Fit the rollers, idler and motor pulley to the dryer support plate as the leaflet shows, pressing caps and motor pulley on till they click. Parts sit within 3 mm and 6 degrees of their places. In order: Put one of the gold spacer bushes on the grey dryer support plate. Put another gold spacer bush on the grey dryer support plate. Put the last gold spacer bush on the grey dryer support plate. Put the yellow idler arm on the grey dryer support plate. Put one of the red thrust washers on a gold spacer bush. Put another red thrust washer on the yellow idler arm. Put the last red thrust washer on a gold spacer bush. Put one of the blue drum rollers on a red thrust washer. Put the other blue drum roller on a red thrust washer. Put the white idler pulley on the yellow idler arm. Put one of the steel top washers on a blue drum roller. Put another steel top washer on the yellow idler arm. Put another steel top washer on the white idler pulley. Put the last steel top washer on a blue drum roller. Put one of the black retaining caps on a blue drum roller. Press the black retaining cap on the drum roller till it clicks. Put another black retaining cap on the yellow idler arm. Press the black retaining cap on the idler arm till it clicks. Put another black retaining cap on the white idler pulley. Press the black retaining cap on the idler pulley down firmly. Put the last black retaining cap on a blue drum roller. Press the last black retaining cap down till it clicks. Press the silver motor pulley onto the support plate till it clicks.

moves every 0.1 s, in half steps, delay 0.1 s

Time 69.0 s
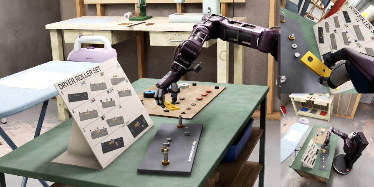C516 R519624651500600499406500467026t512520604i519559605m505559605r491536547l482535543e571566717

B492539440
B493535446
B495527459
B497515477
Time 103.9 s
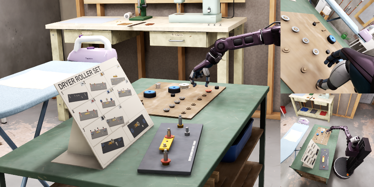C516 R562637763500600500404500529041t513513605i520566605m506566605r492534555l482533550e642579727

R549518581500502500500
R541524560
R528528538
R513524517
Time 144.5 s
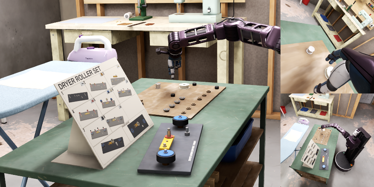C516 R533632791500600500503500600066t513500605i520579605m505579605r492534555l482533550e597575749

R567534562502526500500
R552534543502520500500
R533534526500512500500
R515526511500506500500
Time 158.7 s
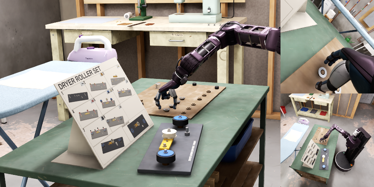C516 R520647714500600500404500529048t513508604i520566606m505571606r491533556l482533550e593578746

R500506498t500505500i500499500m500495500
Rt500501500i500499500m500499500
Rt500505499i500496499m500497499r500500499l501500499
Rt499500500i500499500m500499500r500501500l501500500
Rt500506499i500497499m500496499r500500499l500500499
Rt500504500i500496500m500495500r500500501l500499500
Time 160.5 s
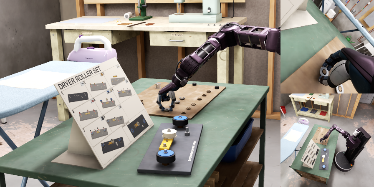C516 R520648714500600500404500529021t513521604i520555606m505554606r492534555l482533549e592579746

R499444454500492500500r500500498l501500498
R498448426500488500500r500501498
R497462406500484500500
R494474395500482500500
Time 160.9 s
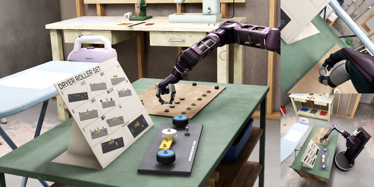C516 R519638705500600500403500524020t513521605i520555605m505553606r492534552l482533547e590577745

R494480389500482500500e445478449
R494482387500482500500e443476441
R496482390500482500500e447480439
R496484390500482500500e450486435
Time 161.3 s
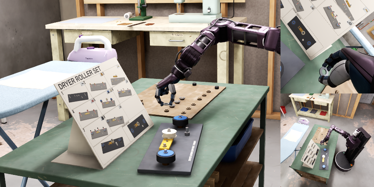C516 R518633683500600500401500512020t513521605i520555605m505553606r492534551l482533546e579572734

R496486388500482500500e452488431
R496490388498482500500e456488427
R494492389498480500500
R494492389500480500500
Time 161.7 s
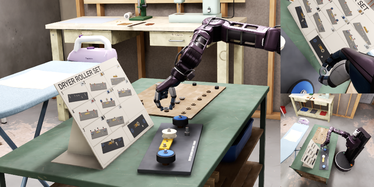C516 R516631660500600500400500498020t513521605i520555605m505553606r492534551l482533546e569569720

R496492388500482500500
R496492388500482502500
R496494390500482502500e479498417
R496494390498482502500e483498411
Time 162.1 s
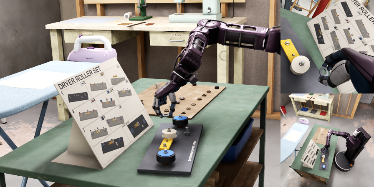C516 R515629636501600500401501485020t513521605i520555605m505553606r492534551l482533546e561569702

R496494388498480500500
R496494388500480500500
R496494390500482502500
R496494390500482502500
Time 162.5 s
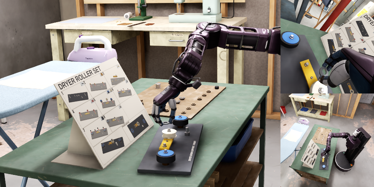C516 R513628613501600500404501471020t513521605i520555605m505553606r492534551l482533546e559570683

R496496388498482502500e512514397
R496498396498482502500
R495502408500484502500
R496510428500488502500
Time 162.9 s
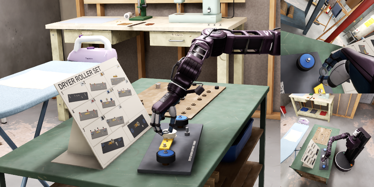C516 R512628590501600500409501459020t513521605i520555605m505553606r492534551l482533546e561573662

R499518452500492502500e519542449
R499518474e512536473
R498512492
hold
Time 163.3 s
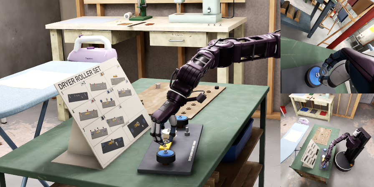C516 R512631579501600501412501453020t513521605i520555605m505553606r492534551l482533546e565581649

R502500500498500502500
R502500500
hold
hold
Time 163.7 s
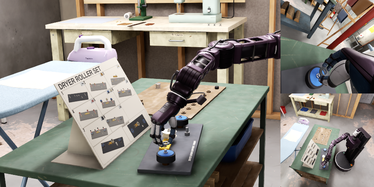C516 R512632579500600500412500453020t513521605i520555605m505553606r492534551l482533546e565581649

hold
Rt501506499r500500499l500501499
hold
R502500502
hold
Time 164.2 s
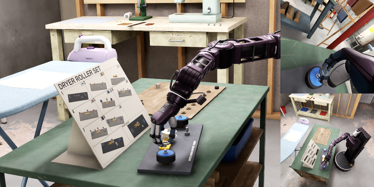C516 R511632579500600500412500453020t513521605i520555605m505553606r492534551l482534546e565581649

hold
hold
R502508500
R502518502e500524502
R502520502e500528502
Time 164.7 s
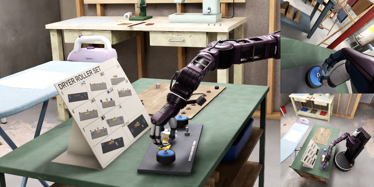C516 R511633579500600500412500453020t513521605i520555605m505553606r492534551l482534546e565582650

R502516502e500520500
R502512500e500514496
R502510498
R502508498
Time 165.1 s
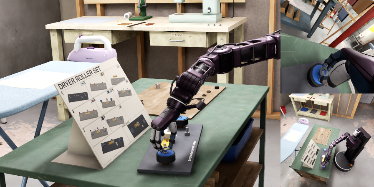C516 R511637580500600500412500453020t513521605i520555605m505553606r492534551l482534546e565586650

R502508500
hold
hold
hold
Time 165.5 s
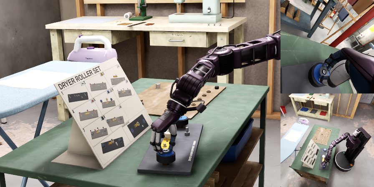C516 R511638580500600500412500453020t513521605i520555605m505553606r492534551l482534546e565587650

Rt500503500i500499500m500499500
Rt500501500i500499500m500499500
Rt500498500i500502500m500502500
Rt500496500i500504500m500504500
Rt500490499i500511499m500513499r500500501l500500501
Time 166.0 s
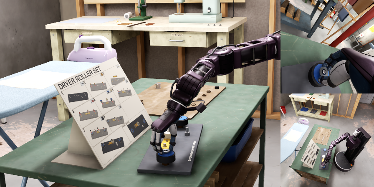C516 R511638580500600500412500453023t513520605i520556605m505554606r492534551l482534546e565587650

Rt500490499i500509500m500512499r500500502l500499502
Rm500508500r500500504
Rt499500500m500502500l500499502
R502490504t500503500l501499502
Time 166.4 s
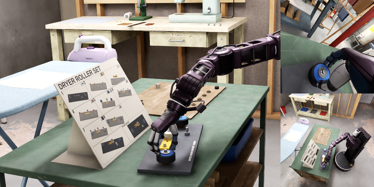C516 R511638580500600500412500453043t513510604i520565605m505566605r492534553l482533547e565587650

R503474512500498500500r500500501l500500501
R504464532500494500500l500500502
R507466560500492500500
R509478587500490500500r500500501
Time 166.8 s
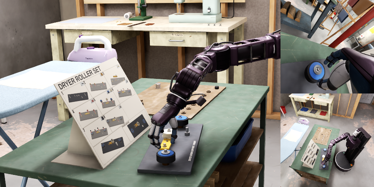C516 R512633584500600500413499451040t513513604i520565605m505566605r492534555l482533549e563585655

R512488603500486498500e475484621
R512496609502484498500
R514498611502484498500
R514498611500486498500
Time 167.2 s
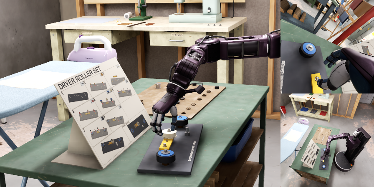C516 R514631605500600500418500443039t513513604i520565605m505566605r492534556l482533550e558582679

R512500611500486498500
R512500611500484500500
R512500611502484500500e530496604
R514500611502484498500e536492598
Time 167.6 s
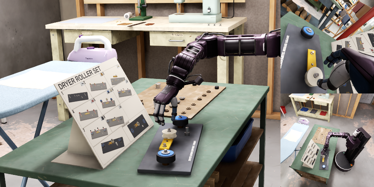C516 R516631629499600499425499434039t513513604i520565605m505566605r492534556l482533550e561583703

R512500611500484498500e545496597
R512500609500486498500e547502587
R512500609500486498500e550500579
R512502609500484500500
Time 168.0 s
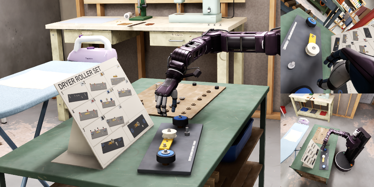C516 R519631652500600500432500426039t513513604i520565605m505566605r492534556l482533550e570582723

R512502611500484500500
R512504611502486500500
R512506609502486498500
R512510607500484498500
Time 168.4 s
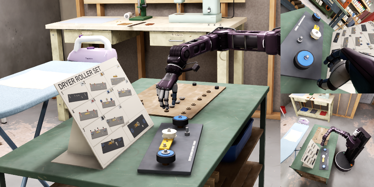C516 R521632675500600500441500420039t513513604i520565605m505566605r492534556l482533550e581583737

R512512607500484500500
R510512607502486500500
R510512609502486500500
R510514607500484500500
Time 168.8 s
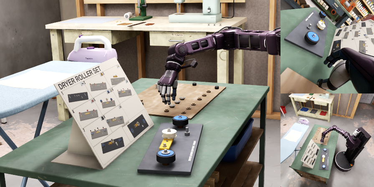C516 R523634698500600500449500414039t513513604i520565605m505566605r492534556l482533550e592584746

R512516607500484500500
R510518601502486500500
R509524587502488500500
R506528564502490500500
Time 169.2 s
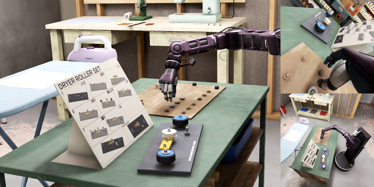C516 R525638720500600499459499409039t513513604i520565605m505566605r492534556l482533550e597585749

R504532540
R503524518
R502512504
hold
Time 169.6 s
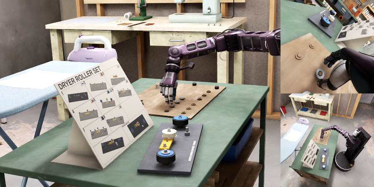C516 R526643728500600500462500407039t513513604i520565605m505566605r492534556l482533550e597587749

hold
hold
R502498498500498500500
R502500498
R500512498500500500500
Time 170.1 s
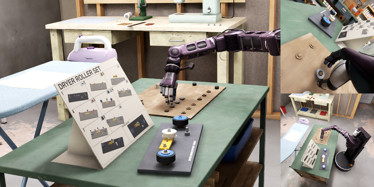C516 R526644728500600500463500407039t513513604i520565605m505566605r492534556l482533550e597587749

R500524498
R502524498
R502516500e496498498
R502508500
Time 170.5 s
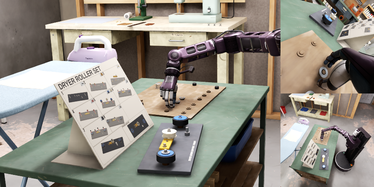C516 R526648728500600500463500407039t513513604i520565605m505566605r492534556l482533550e596588748

hold
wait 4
R500498496
hold
hold
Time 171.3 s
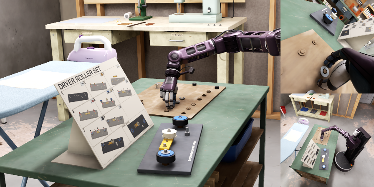C516 R526649728500600500462500407039t513513604i520565605m505566605r492534556l482533550e596588748

hold
Rt500505500i500495500m500495500
hold
Ri500495500m500495500
R502498500t500504500i500494500m500495500
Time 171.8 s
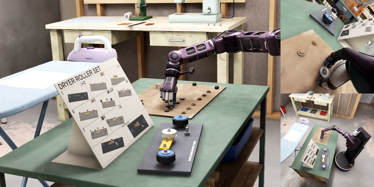C516 R526649728500600500462500407033t513516604i520562605m505562605r492534556l482533550e596588748

Ri500494500m500495500
Rt500503500i500494500m500495500
Rt500503500i500494500m500495500
Rt500504500m500495500
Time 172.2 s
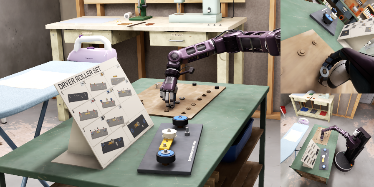C516 R526648728500600500462500407024t513520604i520556606m505556605r492534556l482533550e596588748

Rt500499500i499499500m500495500
Rt500502500i499497499m500499499
R500496498t500505499i499495499m500499499r500500498l501500498
R500480494500502500500i499496499
